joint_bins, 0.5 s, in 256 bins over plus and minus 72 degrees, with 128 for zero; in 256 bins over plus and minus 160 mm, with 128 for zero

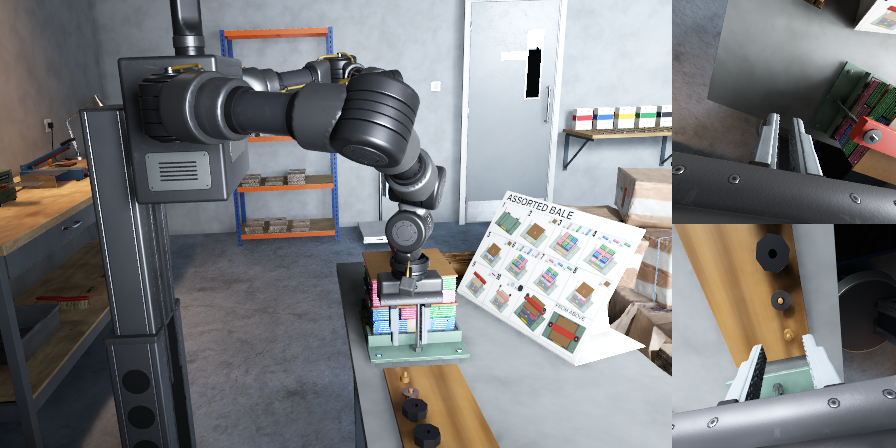R joints 90 39 -122 108 -60 -9 65, 459 -292 113, 0 0 -100, -100 -2 0, 42. L joints 100 39 -103 111 -80 4 -7, 493 266 261, 0 0 -100, 19 -98 1, 13. Torso joints 911. Base. Camera 308 -1192 583, 3 96 -27, 100 -4 -3

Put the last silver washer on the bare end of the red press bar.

121 132 125 120 136 126 116 97 129 128 128 128 128 129 128 31 125 128 128 128
